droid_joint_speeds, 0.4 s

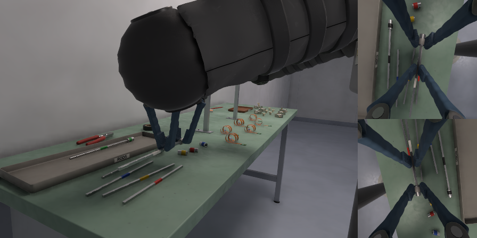R joints 66 20 -74 97 105 -104 21, 498 29 882, 1 24 -97, 100 -10 -1, 15. L joints 61 36 -66 103 111 -110 1, 505 108 881, -2 -21 -98, -99 10 -1, 4. Camera 189 665 1067, 44 -88 -18, -89 -46 4

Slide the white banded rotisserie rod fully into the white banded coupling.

[0.00, 0.00, 0.00, 0.00, 0.00, 0.00, 0.00, 0.74, 0.00, 0.00, 0.00, 0.00, 0.00, 0.00, 0.00, 1.00]
